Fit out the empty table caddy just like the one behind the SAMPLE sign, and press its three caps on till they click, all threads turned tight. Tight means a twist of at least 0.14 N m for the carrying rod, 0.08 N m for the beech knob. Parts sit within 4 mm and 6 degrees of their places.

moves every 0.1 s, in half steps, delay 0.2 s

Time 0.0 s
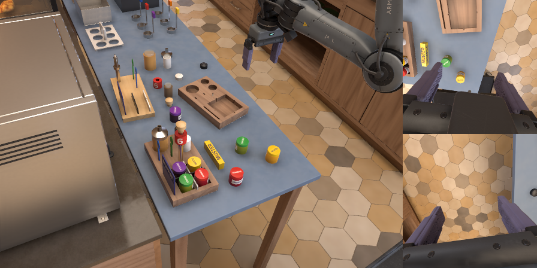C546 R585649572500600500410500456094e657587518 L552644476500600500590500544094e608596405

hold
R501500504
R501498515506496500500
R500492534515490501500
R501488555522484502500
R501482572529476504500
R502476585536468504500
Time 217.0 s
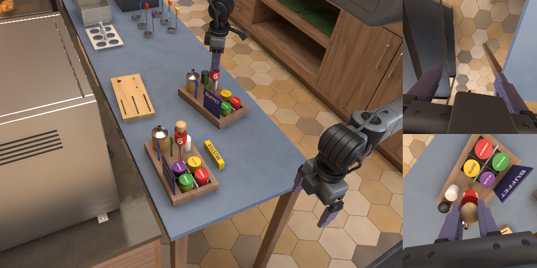C546 R519668506500600501489501401028e517562571 L572669361500600500462500592094e647620412

hold
hold
R500500500500496500500
R500500500500470500500
R500500500500442500500
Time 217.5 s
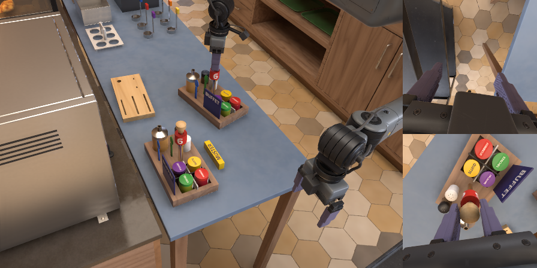C546 R519668506500600501489501401036e517562571 L572669361500600500462500592094e647620412

R500500500500418500500
R500500500500400500500
R501500502500394500500e496490500
R501500502500394500500
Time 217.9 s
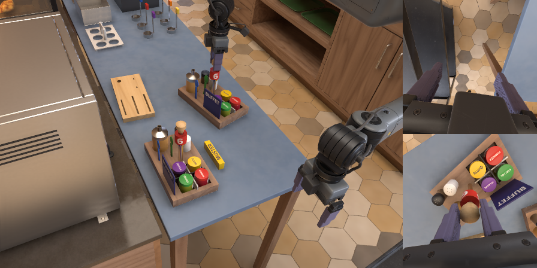C546 R519668506499600500537501407036e517561571 L572669361500600500462500592094e647620412

R497498499500394500500
R500500500500392500500
R500500500500392500500
R500500500500394500500
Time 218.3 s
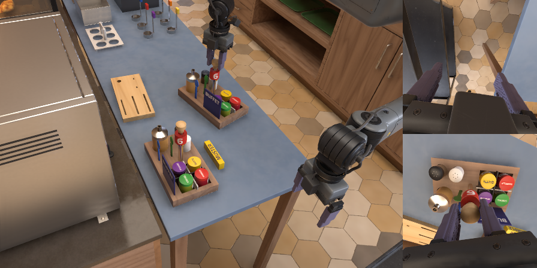C546 R519668506499600500593500463036e517560571 L572669361500600500462500592094e647620412

R499500498500394500500
R500500500500394500500e494494496
R500500500500392500500
R498500501500392500500
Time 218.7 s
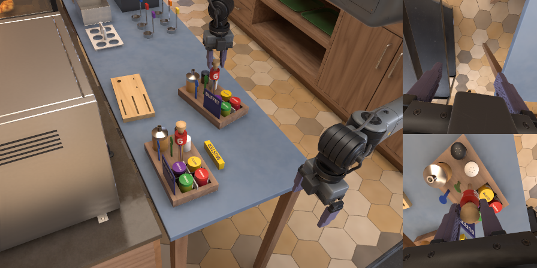C546 R519668506500600499591500542036e516560571 L572669361500600500462500592094e647620412

R500500500500394500500
R500500500500394500500
R500500500500392500500
R500500500500396500500e495496498
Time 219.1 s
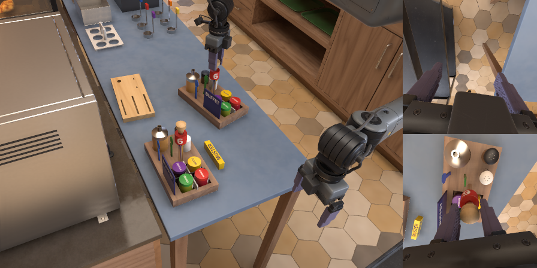C546 R519668506501600500532500595036e516559570 L572669361500600500462500592094e647620412

R500500500498410501500
R500500500498428501500
R502500499500458500500
hold
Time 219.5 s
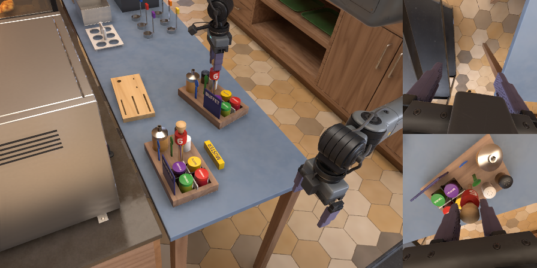C546 R519668506500600499461501592036e516559570 L572669361500600500462500592094e647620412

hold
hold
R499500503500500500464
hold
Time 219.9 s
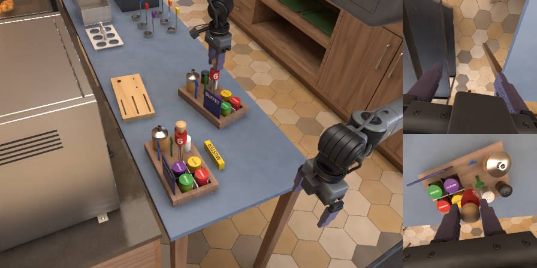C546 R519668506501600500450501587036e515559570 L572669361500600500462500592094e647620412

R500500500
hold
hold
hold
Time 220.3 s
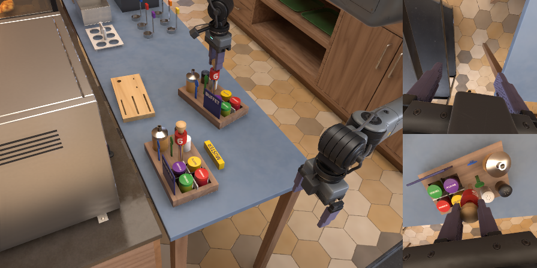C546 R519668506501600500450501586028e516559570 L572669361500600500462500592094e647620412

R500500500500506500500
R500500500500530500500
R500500500500558500500
R500500500500584500500e498496501
R500500500500600500500
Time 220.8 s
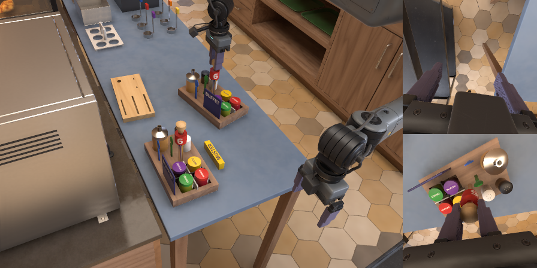C546 R519668506501600500464501593028e516559570 L572669361500600500462500592094e647620412

R500500500500606500500
R500500500500608500500
R500500500500608500500
R500500500500608500500
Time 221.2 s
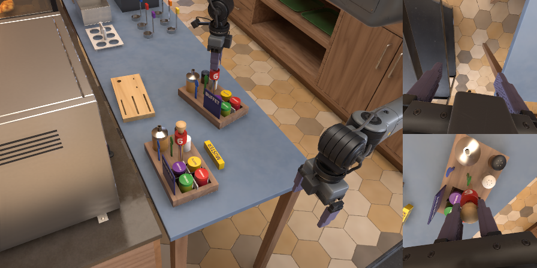C546 R519668506500600499547501588028e516559571 L572669361500600500462500592094e647620412

R500500500500608500500
R500500500500608500500e497498499
R500500500500610500500
R500500500500608500500
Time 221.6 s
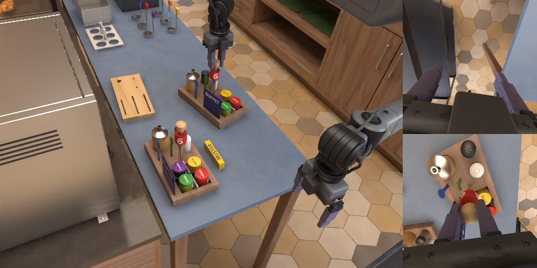C546 R519668506499600499597501526028e517560571 L572669361500600500462500592094e647620412

R501500502500608500500
R501500502500606500500
R500500500500594500500
R499500498500576500500
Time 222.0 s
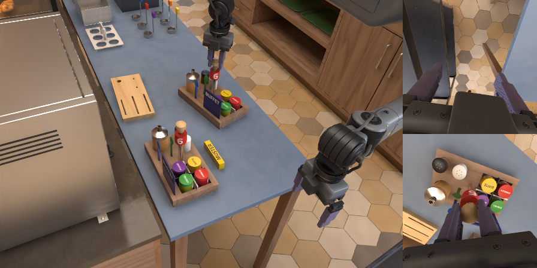C546 R519668506499600500590501456029e517560571 L572669361500600500462500592094e647620412

R500500500500544500500
R500500500500516500500
hold
hold
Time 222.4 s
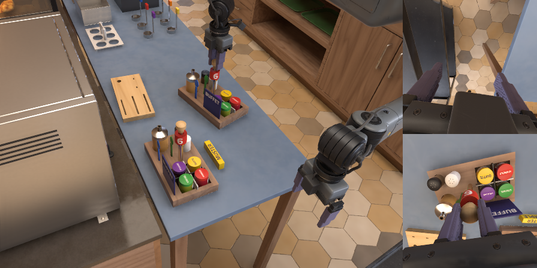C546 R519668506499600500562501422028e517561571 L572669361500600500462500592094e647620412

R500500500500522500500
R500500500500546500500
R500500500500564500500e496496500
R500500500500574500500
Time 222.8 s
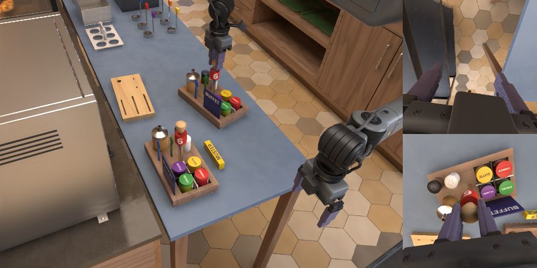C546 R519668506499600500552500415028e517561571 L572669361500600500462500592094e647620412

R498500501500568500500
R501500502500556500500
R501500502500532500500
R500500500500512500500
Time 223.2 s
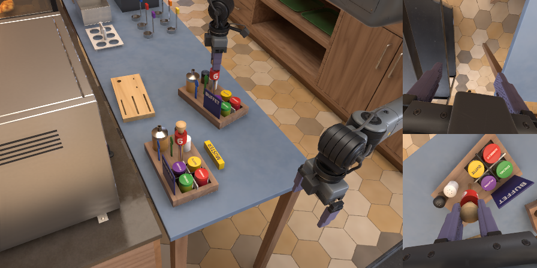C546 R519668506500600500506500400028e517561571 L572669361500600500462500592094e647620412

hold
hold
R498500501500502500532
hold
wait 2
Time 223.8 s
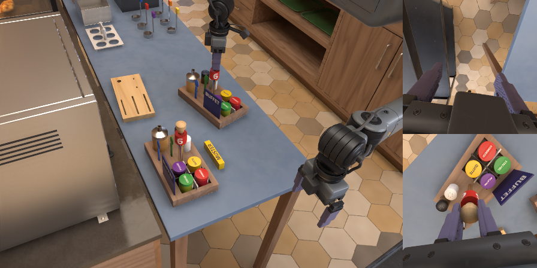C546 R520668506500600500497500400028e517561571 L572669361500600500462500592094e647620412

hold
hold
hold
hold
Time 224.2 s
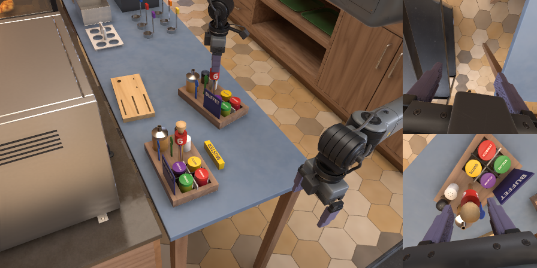C546 R519668506500600500496500400060e517561571 L572669361500600500462500592094e647620412

R500494500
R500480500
R499456503
R497430503
R483424513
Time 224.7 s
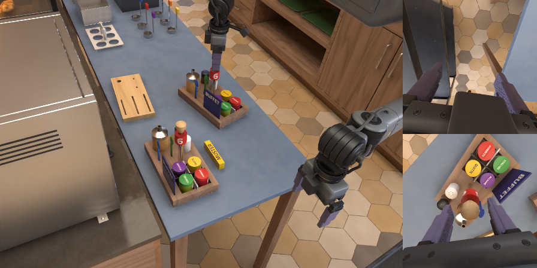C546 R519664506500600500496500400060e518560572 L572669361500600500462500592094e647620412

R459434528
R435454548
R410478563
R404494568
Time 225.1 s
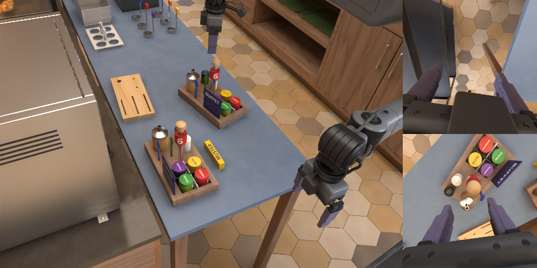C546 R513649510500600500497500400060e522553576 L572669361500600500462500592094e647620412

R412500561
R436500545
R465500526
R487500511
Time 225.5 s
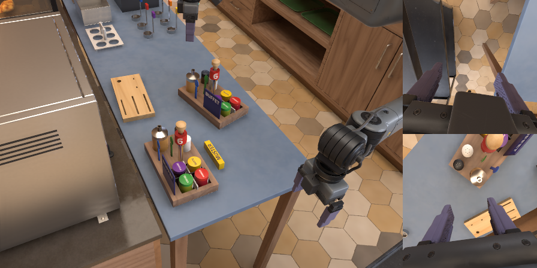C546 R493648525500600500497500400060e528548581 L572669361500600500462500592094e647620412

R497500503
hold
hold
hold
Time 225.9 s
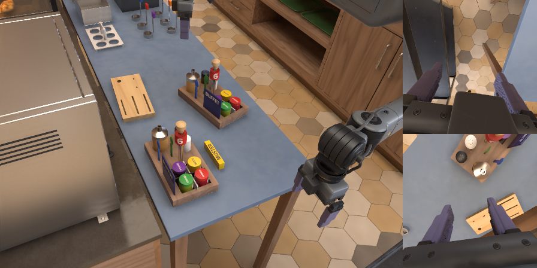C546 R491648526500600500496500400060e528548581 L572669361500600500462500592094e647620412

hold
hold
hold
hold
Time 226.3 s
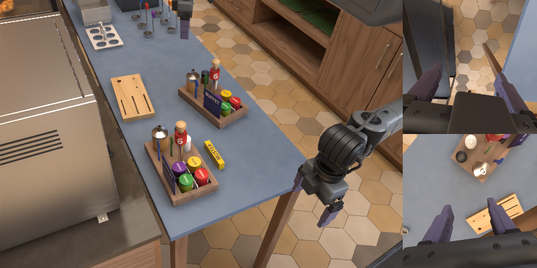C546 R491648526500600500496500400060e528548581 L572669361500600500462500592094e647620412

hold
hold
hold
hold
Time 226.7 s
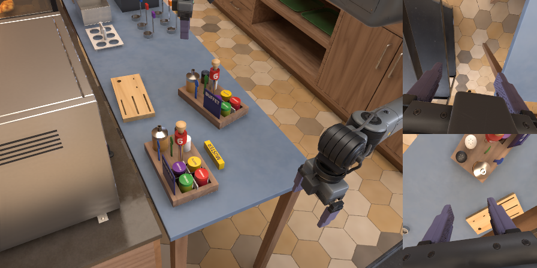C546 R491648526500600500496500400060e528548581 L572669361500600500462500592094e647620412

done
